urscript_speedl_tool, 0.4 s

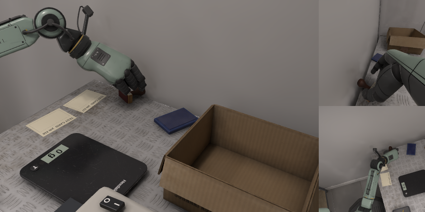R -70 445 807, 33 83 45, 80 0 -59, 34, tips 20 19 149, 20 91 150, 8 53 89, -13 48 79. Camera 1352, 1 54 84, 100 -2 0

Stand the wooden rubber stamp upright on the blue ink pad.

speedl(in_tool([0.005, 0.002, 0.013, 0.00, 0.00, 0.00]), a=5)
rq_move(188)
set_thumb([-0.002, 0.015, 0.000])
set_index([0.000, -0.010, 0.000])
set_middle([0.000, 0.000, 0.000])
set_ring([0.000, 0.000, 0.000])
